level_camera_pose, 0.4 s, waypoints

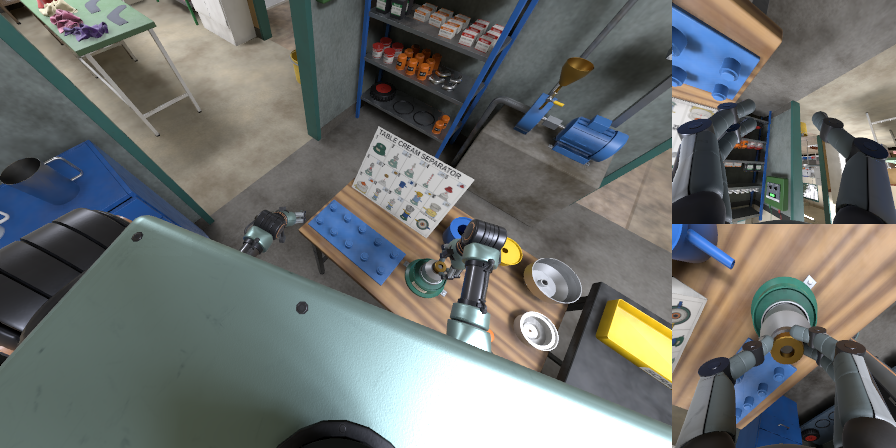R 361 736 217, 0 100 -2, 0 -2 -100, 23, tips 0 -19 144, 12 14 145, -12 27 147. L -177 766 432, 7 80 60, -99 0 12, 63, tips 0 41 146, 12 -39 147, -12 -39 147. Base. Camera 903, 0 89 45, 100 0 0
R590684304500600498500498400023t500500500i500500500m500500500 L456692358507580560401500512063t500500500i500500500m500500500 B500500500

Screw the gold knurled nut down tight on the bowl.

R589684304500600498509498400009t500504499i500500499m500494499 L455692358507580560401500512063
